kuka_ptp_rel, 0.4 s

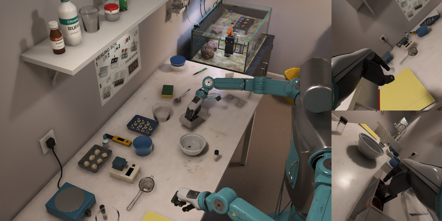R joints 56 51 -39 66 108 -59 -66, 613 -336 41, 17 23 -96, 55 78 29, 4, tips 15 33 124, 16 61 126, 6 43 74. L joints 93 74 -79 108 70 -39 22, 600 324 196, 30 -11 -95, -89 33 -32, 9, tips 15 -30 124, 15 -64 125, 7 -44 74. Torso joints 212. Base. Camera 530 1102 1288, 12 -77 -63, -99 -14 -2

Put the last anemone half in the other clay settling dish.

R: PTP_REL {A1 2.95, A2 3.55, A3 -1.32, A4 4.47, A5 0.81, A6 -1.11, A7 4.78}
R: GRIP(4.6)
L: PTP_REL {A1 0.10, A2 0.04, A3 0.06, A4 0.06, A5 0.07, A6 -0.10, A7 -0.01}
L: GRIP(8.8)
